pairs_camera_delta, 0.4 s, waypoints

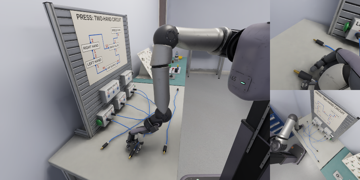R -9 256 526, -20 98 -8, -88 -14 45, 13, tips 13 22 104, 13 57 105, 5 36 62, -8 34 55. Base. Camera 479, -8 -89 -44

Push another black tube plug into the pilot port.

position x=-3 y=+11 z=-1 rotation rx=+0.0 ry=+0.0 rz=+0.1 grip=+1 thumb thumb_x=+0 thumb_y=+0 thumb_z=+0 index index_x=+0 index_y=+0 index_z=+0 middle middle_x=+0 middle_y=+0 middle_z=+0 ring ring_x=+0 ring_y=-1 ring_z=+0 | base forward=+0 left=+0 turn_left=+0.0
